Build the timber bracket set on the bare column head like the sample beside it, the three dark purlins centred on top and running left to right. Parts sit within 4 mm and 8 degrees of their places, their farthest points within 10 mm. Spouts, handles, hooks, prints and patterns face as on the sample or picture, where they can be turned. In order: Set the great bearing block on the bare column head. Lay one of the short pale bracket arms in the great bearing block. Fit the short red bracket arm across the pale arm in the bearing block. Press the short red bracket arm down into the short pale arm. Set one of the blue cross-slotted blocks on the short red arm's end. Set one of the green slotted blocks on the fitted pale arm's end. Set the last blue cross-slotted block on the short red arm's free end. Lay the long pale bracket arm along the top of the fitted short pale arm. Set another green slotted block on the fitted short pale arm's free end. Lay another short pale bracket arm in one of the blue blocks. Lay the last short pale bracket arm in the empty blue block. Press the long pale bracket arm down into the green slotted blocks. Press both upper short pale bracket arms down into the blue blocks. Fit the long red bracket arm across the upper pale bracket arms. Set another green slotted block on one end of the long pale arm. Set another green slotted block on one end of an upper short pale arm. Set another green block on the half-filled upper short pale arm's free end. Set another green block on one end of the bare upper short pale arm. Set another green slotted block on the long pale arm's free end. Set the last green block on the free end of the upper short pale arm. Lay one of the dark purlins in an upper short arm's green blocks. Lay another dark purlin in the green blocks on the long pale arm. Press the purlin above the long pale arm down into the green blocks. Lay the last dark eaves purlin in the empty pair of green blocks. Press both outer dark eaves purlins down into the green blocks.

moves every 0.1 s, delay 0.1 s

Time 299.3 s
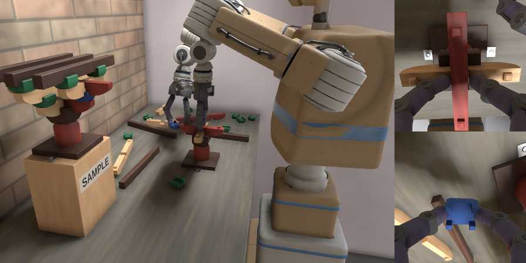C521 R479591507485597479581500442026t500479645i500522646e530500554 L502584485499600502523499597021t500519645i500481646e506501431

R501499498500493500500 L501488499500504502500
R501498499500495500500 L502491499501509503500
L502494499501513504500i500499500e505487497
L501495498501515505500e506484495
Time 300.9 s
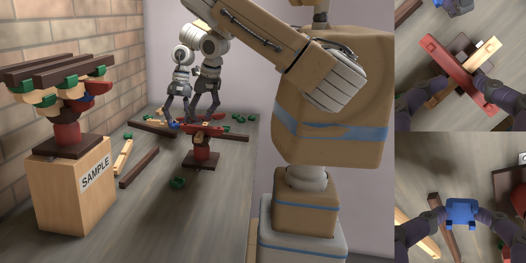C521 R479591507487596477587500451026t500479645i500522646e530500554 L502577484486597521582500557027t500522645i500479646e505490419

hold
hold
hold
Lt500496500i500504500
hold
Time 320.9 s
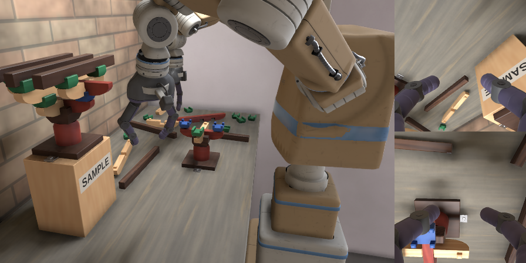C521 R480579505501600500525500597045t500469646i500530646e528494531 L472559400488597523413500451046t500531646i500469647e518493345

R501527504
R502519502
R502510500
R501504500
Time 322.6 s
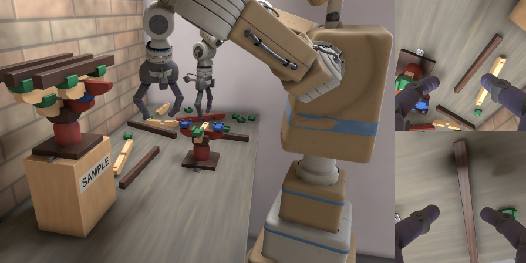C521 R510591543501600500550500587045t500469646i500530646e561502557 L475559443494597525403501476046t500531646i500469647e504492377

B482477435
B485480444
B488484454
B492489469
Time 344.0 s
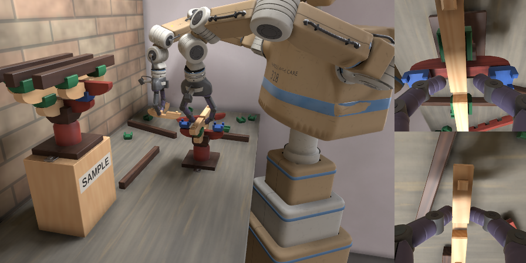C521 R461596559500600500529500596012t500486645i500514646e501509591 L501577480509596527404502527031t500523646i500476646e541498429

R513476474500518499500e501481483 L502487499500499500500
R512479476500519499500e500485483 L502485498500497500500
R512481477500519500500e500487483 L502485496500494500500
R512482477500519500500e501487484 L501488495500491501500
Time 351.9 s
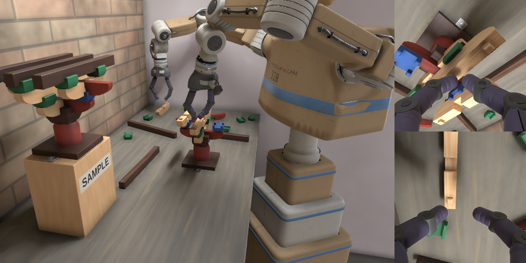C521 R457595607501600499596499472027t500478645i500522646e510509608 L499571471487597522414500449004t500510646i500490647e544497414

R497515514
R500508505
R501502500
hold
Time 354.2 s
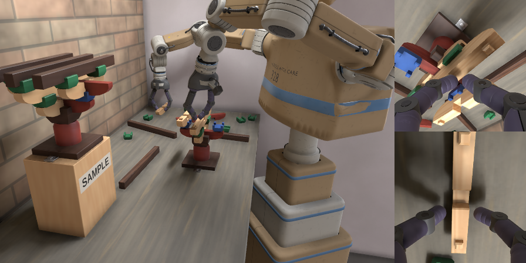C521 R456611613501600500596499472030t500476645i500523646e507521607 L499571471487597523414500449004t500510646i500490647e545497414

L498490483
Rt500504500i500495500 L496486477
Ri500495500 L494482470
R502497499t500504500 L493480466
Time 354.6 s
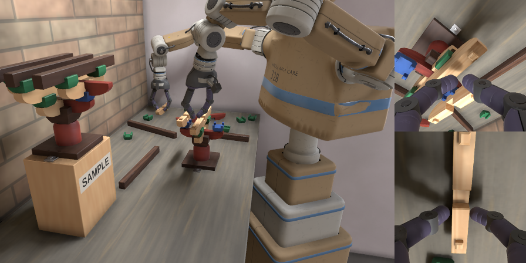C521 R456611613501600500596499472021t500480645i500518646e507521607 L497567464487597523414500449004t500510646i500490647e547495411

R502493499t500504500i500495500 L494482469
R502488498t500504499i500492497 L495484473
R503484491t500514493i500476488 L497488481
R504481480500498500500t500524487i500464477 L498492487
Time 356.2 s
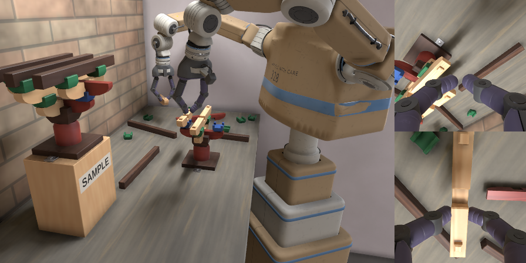C521 R464587574500600501594500534012t500485645i500513646e507504602 L493558448487597522414500449004t500510646i500490647e552489407

R509488478500482500500e499485486
R510488478499481500500e499488488
R510489478499481500500
R509489479500481500500
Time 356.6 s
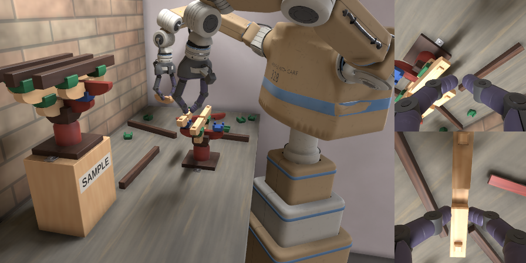C521 R467582564500600501581499559012t500485645i500513646e507498597 L493558448487597523414500449004t500510646i500490647e552489407

R509489480500481500500
R510489480500481500500
R510490480499482500500
R510490480499481500500
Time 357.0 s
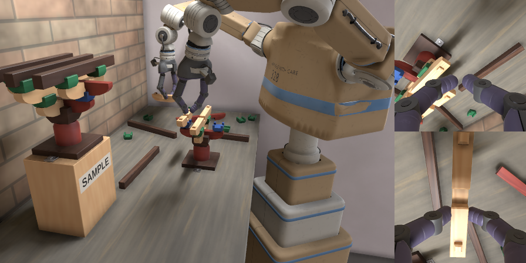C521 R470578556500600501561499579012t500485645i500513646e507495593 L493559448487597523414500449004t500510646i500490647e552489407

R510490480500481500500
R510490480500481500500
R510490481500481500500
R510490481500481500500
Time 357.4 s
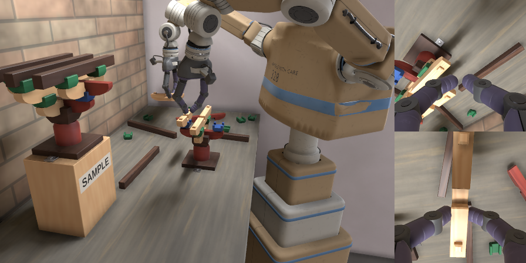C521 R474575547500600500537500593012t500485645i500513646e507491588 L493558448487597522414500449004t500510646i500490647e552489407

R511490481500481500500
R511491481500481499500
R512491481500481499500
R512491481499481500500e503491485
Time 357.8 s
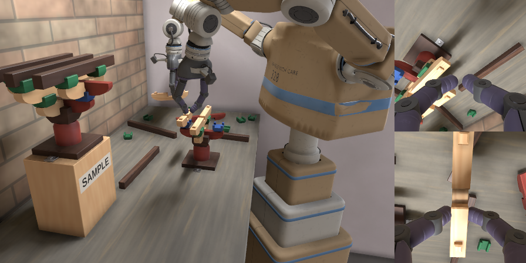C521 R478571539500600501510499600012t500485645i500513646e507488583 L493558448487597522414500449004t500510646i500490647e552489407

R512491481499481500500
R512491481500481500500
R512491481500482500500
R512491481500481500500
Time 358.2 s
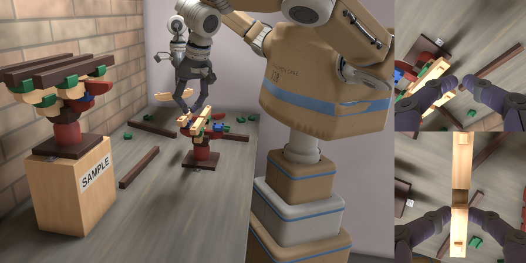C521 R482568531500600500482500598012t500485645i500513646e509484577 L493558448487597522414500449004t500510646i500490647e552489407

R513491481500481500500
R514491480499481500500
R514492479499481500500
R515492479500481500500
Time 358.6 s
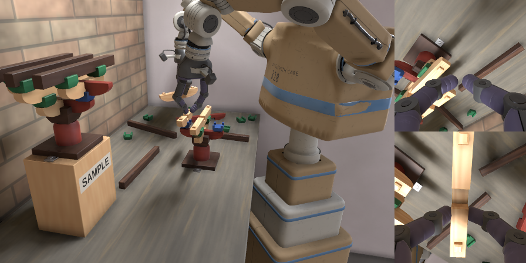C521 R487565523500600500455500589012t500485645i500513646e510482572 L493558448487597523414500449004t500510646i500490647e552489407

R515491479500481500500
R515492481500483500500
R510495487500489500500
hold
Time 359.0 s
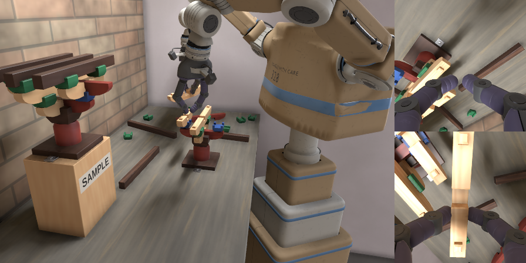C521 R493562514500600500433499574012t500485645i500513646e513479565 L493558448487597523414500449004t500510646i500490647e552489407

hold
hold
R502499501
hold
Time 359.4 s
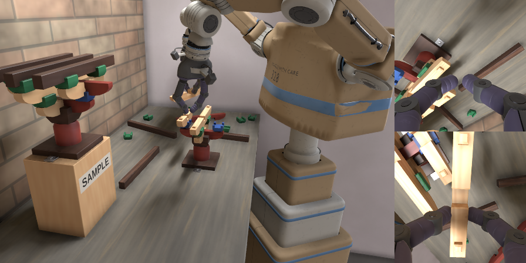C521 R493562513500600500430500572012t500485645i500513646e513478564 L493559448487597523414500449004t500510646i500490647e552489407

hold
L501499501
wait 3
R508496491500492500500
R516493481500484500500
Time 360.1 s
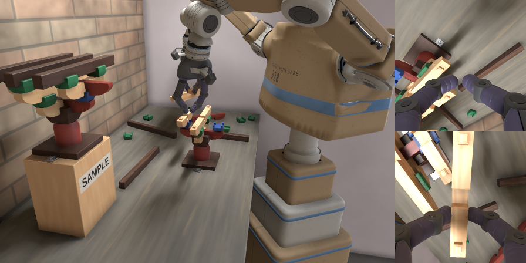C521 R494562513500600500430500572012t500485645i500513646e513479564 L493559448487597523414500449004t500510646i500490647e552489407

R521492475500481500500 L502498500
R522493472500481500500
R524495471500481500500
R527498470499482500500
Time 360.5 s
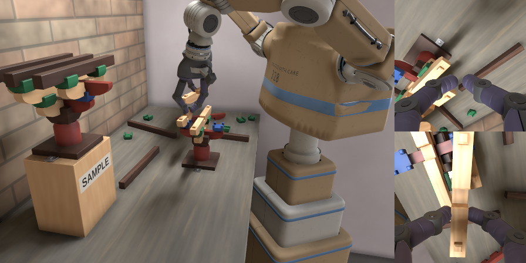C521 R501559503500600500415499552012t500485645i500513646e516476556 L493558448487597523414500449004t500510646i500490647e552489407

R530503469499484500500
R532510469500486499500
R525517477500490500500
R516521486499494500500
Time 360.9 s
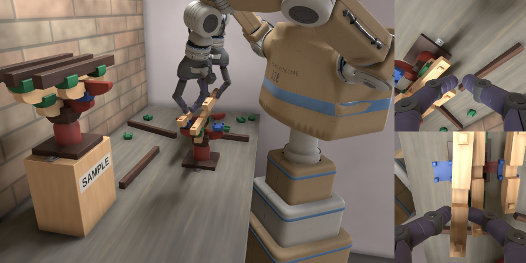C521 R513561490500600501405500530012t500485645i500513646e520477544 L493558448487597523414500449004t500510646i500490647e552489407

R509518494
R504514499
R502507501
hold
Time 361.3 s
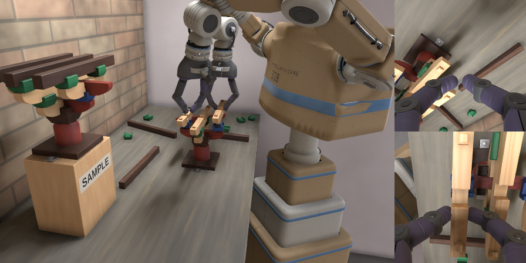C521 R517569485500600500403500525012t500485645i500513646e519481539 L493558448487597523414500449004t500510646i500490647e552489407

hold
hold
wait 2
R499499502
R499499503 L501499502
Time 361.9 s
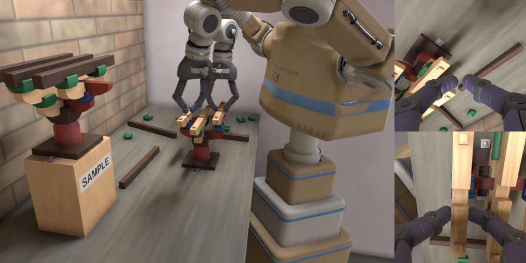C521 R517570485500600500403500525012t500485645i500513646e518481539 L493558448487597523414500449004t500510646i500490647e552489407

hold
hold
hold
R501502502497499500500
R500505502495499500500
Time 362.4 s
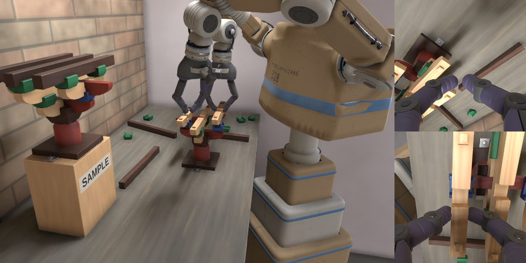C521 R517570486500600500403500525012t500485645i500513646e518481539 L493558448487597523414500449004t500510646i500490647e552489407

R500508503494499500500
R500510502494499501500
R501510502496499501500
R501509501498500500500
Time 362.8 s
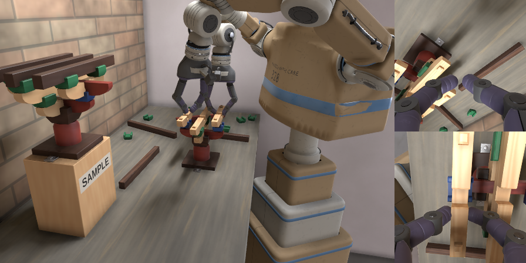C521 R516574486499600492403501523012t500485645i500513646e514483544 L493558448487597523414500449004t500510646i500490647e552489407

R501507501
R501505501
hold
hold
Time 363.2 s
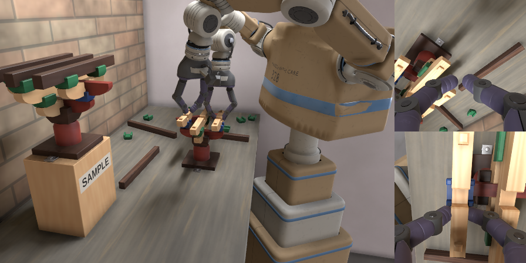C521 R516577486500600490403502523012t500485645i500513646e512485544 L493558448487597523414500449004t500510646i500490647e552489407

hold
Rt500514494i500480491
Rt500501500i500499500
Rt500498500i500502500
Rt500496500i500503500
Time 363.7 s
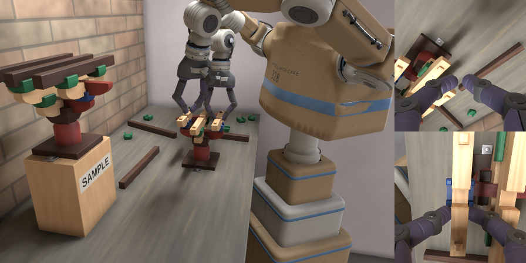C521 R516577486500600490403502523015t500484645i500515646e512485544 L493558448487597523414500449004t500510646i500490647e552489407

Ri500503500
Rt500498500i500502500
Ri500504500
Rt500499500
R501496501t500498501i500503500
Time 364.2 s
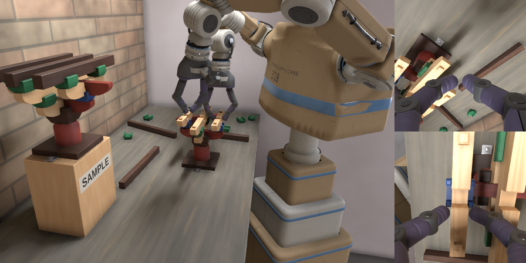C521 R516577486500600490403502523022t500480645i500518646e512485544 L493558448487597523414500449004t500510646i500490647e552489407

R501490501
R501484501500503500500e507490502
R501482501501507500500
R500482501503512499500
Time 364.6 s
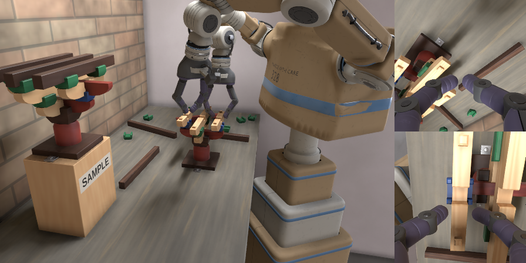C521 R516574486499600491403502525026t500478646i500521646e513483545 L493558448487597523414500449004t500510646i500490647e552489407

R499485502504516499500i500501500
R499487502504518499500
R499489503504519498500
R498491504504519498500
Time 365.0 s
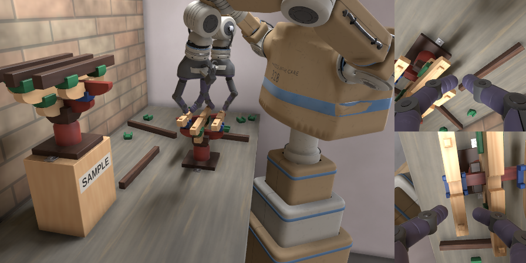C521 R516568487499600495411501545027t500478646i500522646e516480544 L493558448487597523414500449004t500510646i500490647e552489407

R497492504504519498500
R497494504503518498500
R496495505503518498500
R496496506503518497500
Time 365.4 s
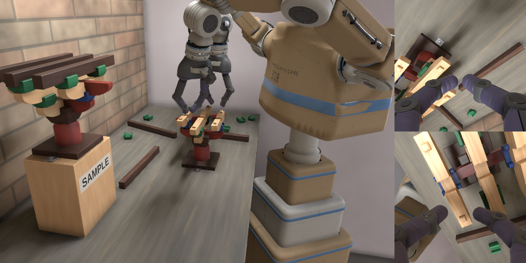C521 R514565488502600500426501568027t500478646i500522646e517480542 L493558448487597523414500449004t500510646i500490647e552489407

R496497506503519497500
R496498506503519497500
R496500506503518497500
R495500506502519496500
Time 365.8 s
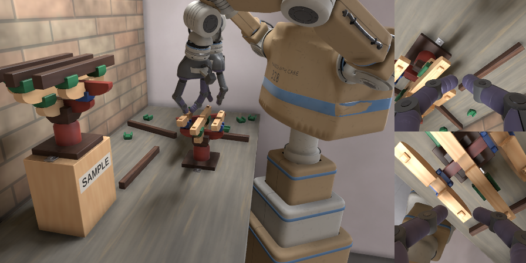C521 R512564490507600503447501585027t500478646i500522646e516481542 L493558448487597523414500449004t500510646i500490647e552489407

R495500506502519496500e497502504
R496501507502518496500e497501505 L502500503
R496501507501518496500 L504501508
R496502507501519496500 L506504516
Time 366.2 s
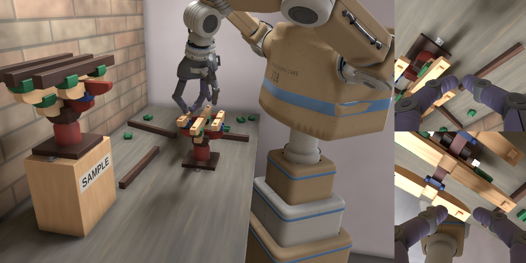C521 R510564493514599504473500596027t500478646i500522646e514483544 L493559448487597523414500449004t500510646i500490647e552489407

R495503507501519496500 L507508524
R495504507500519496500 L509511533
R495505507500518496500 L511515539
R495506508500517496500 L511517538
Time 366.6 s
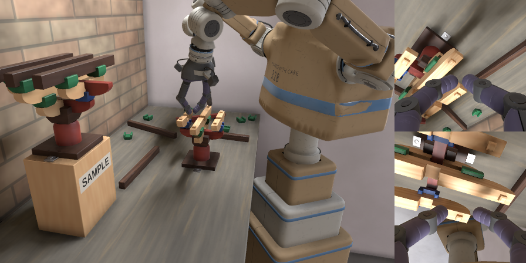C521 R508566495521598499501500600027t500478646i500522646e509486549 L495562458487597522414500449004t500510646i500490647e549491410

R495507507500515497500 L509517529
R496508506500511498500 L506514517
R498507503500506499500 L504510508
R500504501500502500500 L502505502
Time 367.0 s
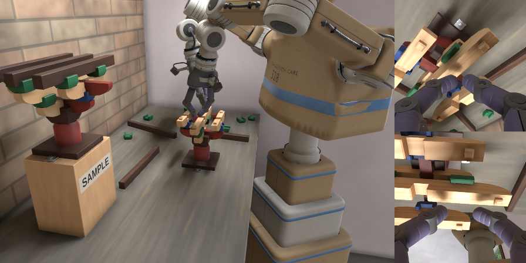C521 R505569498525597494522500597027t500478646i500522646e505491554 L499569470487597522414500449004t500510646i500490647e545495415

hold
hold
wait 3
R502499500 L501498499
hold
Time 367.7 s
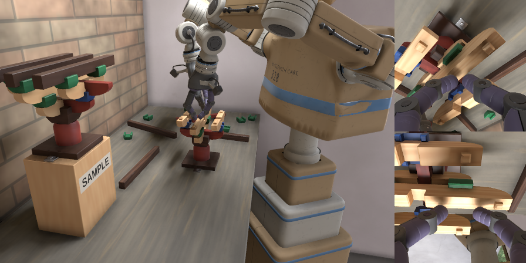C521 R505571498525597494524500597027t500478646i500522646e504492555 L499571471487597523414500449004t500510646i500490647e545496415

hold
hold
Rt500505500i500496500
hold
Rt500505500i500496500
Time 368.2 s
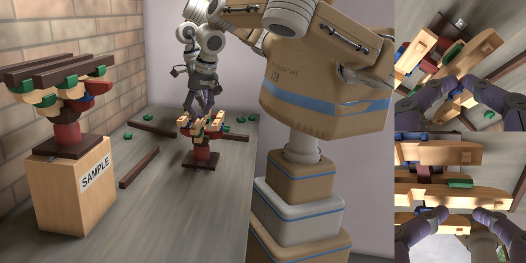C521 R505571498525597494524500597023t500481646i500520646e504492555 L499571471487597523414500449004t500510646i500490647e545496415

Rt500505500i500496500
Rt500505500i500496500
Rt500505500i500496500
Ri500496500
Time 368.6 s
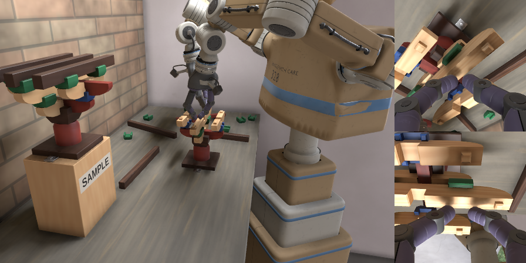C521 R505571498525597494524500597012t500487646i500516646e504492555 L499571471487597523414500449004t500510646i500490647e545496415

Ri500496500
Ri500499500
Rt500501500i500499500
Ri500498500
Ri500499500
Rt500501500i500499500 L502500501
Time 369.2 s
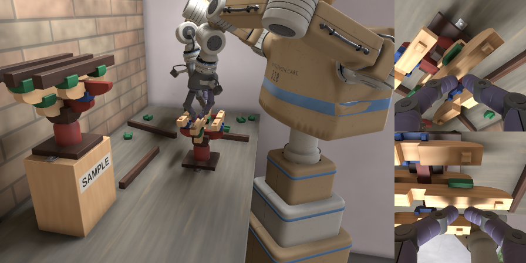C521 R505571498525597494524500597005t500490646i500511646e504492555 L499571471487597523414500449004t500510646i500490647e545496415

R502500501t500499500i500499500 L503500501
R502502503500499500500t500499500 L504501502
R502503503500498500500 L504502502
R501504502 L504504502499499500500
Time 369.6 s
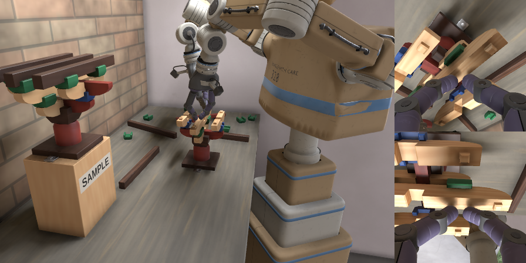C521 R505572499525597494523500597005t500489646i500511646e504492555 L500572471487597523414500449004t500510646i500490647e545496415

R501505501 L502506501
R501507501 L501508500500500500500
R501509501 L501509500
R501510501 L501510500
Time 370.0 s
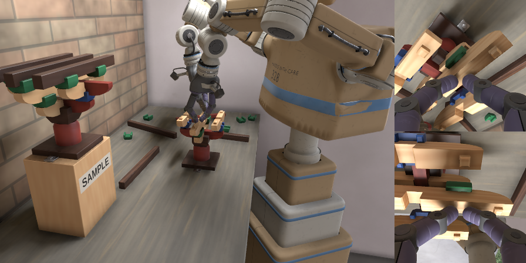C521 R505573499525597494522500597004t500490646i500510646e504493555 L500574471487597522414500448004t500511646i500490647e544497415

R501511500i500499500 L501510499
R500509501 L501510499
R500509501t500499501 Lt500501501i500501500
hold
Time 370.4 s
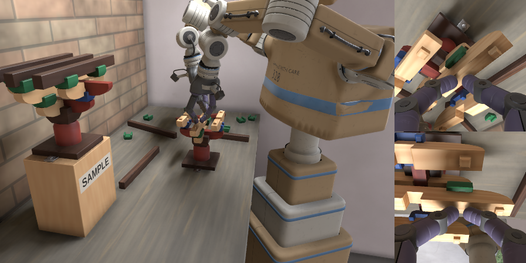C521 R505574499525597494522501598004t500491645i500511645e503494555 L500574471486596523414499448004t500510645i500489646e544498414

Li500502500
Lt500501501
R501506502t500498501i500500501 L501506500t500502501i500501500
R501500502t500495501i500502501 L501500500t500504501i500498500
R501495501t500493501i500506501 L501494500t500507501i500495500
R501491501t500492501i500507501 L502490500t500508501i500494500
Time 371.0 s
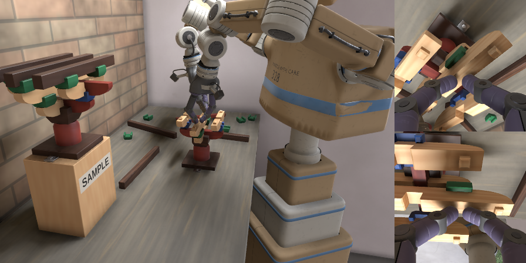C521 R505574499525597494522500598006t500489645i500511646e503494555 L500574471487597522414500448006t500511645i500489646e544498415

R500487499500501499500t500495501 L506487502501499501500
R497487497499501497500 L510488504502496501500
R492490494498503493500 L513490505503492502500
R486493492497505489500 L514492507504488503500
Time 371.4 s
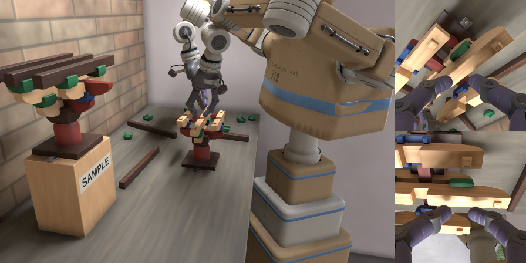C521 R504570498528596493523500597018t500482646i500517646e504492555 L502570472485596523417500445018t500518646i500484646e545496414

R485495491497506487500 L515495508505485504500
R486497492496506487500 L515497508505485505500
R487498492495507486500 L515497507505484505500
R487499493495507486500 L515498507505485505500e503497497
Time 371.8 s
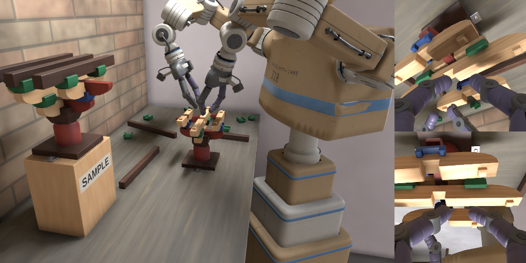C521 R497568494545588485532500595018t500482646i500517646e504495548 L507568475473593525430499429018t500518646i500483646e547496409

R487500493495507487500 L515499508505485505500
R487501492494506488500 L515500508504484505500
R486503492494506489500 L515502509504486505500
R488505494496504491500 L514505508503489504500
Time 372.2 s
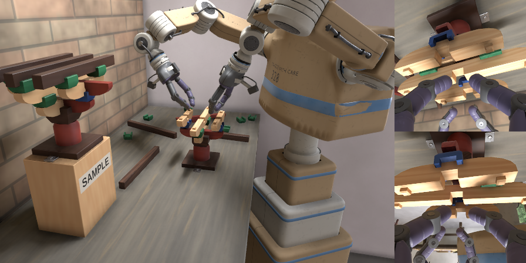C521 R491568490559576474541500591018t500482646i500517646e504503541 L513568479460589524448500415018t500518646i500483646e547494410

R492506496498503494500 L511506506502493503500
R497505498e497512500 L507505504501496502500
R501504499499501500500 L504503502
L502501500
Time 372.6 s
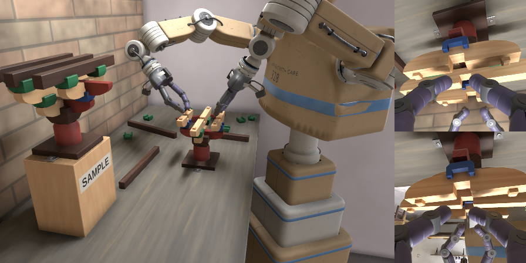C521 R488571488564571470544499590018t500482646i500517646e503510538 L516571481455586522456500410018t500518646i500483646e546494415

hold
hold
hold
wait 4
R503499503 L502500502
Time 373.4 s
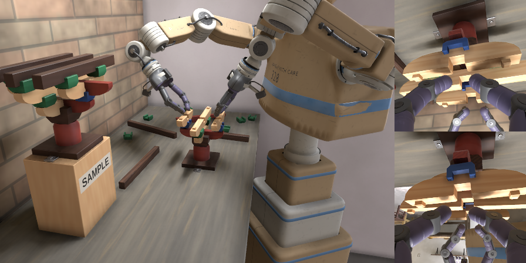C521 R488571488563571469544500590018t500482646i500517646e502510539 L516571481455586522456500410018t500518646i500483646e546494416

R503500504500499500500 L502501503
R503501504 L502502504499500499500
R503503503500499499500 L502503504
R503505502 L502505503
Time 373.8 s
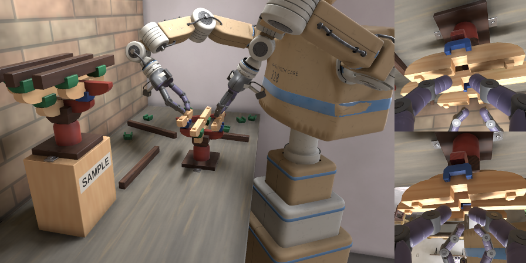C521 R488572489564571470543500590018t500482646i500517646e502510540 L517572482455587522456500410018t500518646i500483646e545494417

R503507501 L502507501
R502507500 L502508500
R502508500 L501509499i500499501
R502509500 L502511499i500499501
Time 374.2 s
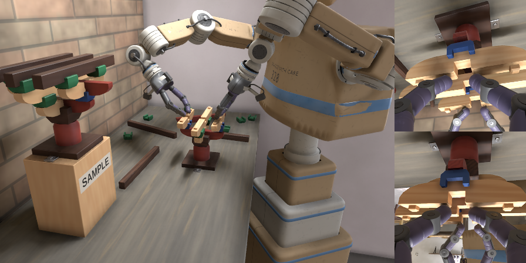C521 R488574490565570470543500590018t500482646i500517646e502512540 L517574482455587522456500410018t500518646i500484646e544495418

R503510500 L501510499
L501510499
L500510499i500500501
hold
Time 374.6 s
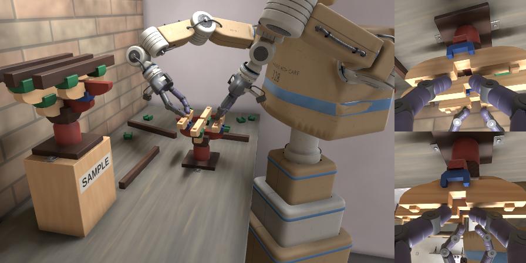C521 R488575490564570469543501590018t500482645i500517646e501513540 L517575482455586522456500410018t500517645i500483645e544496418

hold
R503503499t500499500i500501500 L500503500t500502501i500499501
R503497499t500495501i500505501 L500496500t500510502i500491502
R504492500t500490501i500510501 L500491500t500518501i500483501
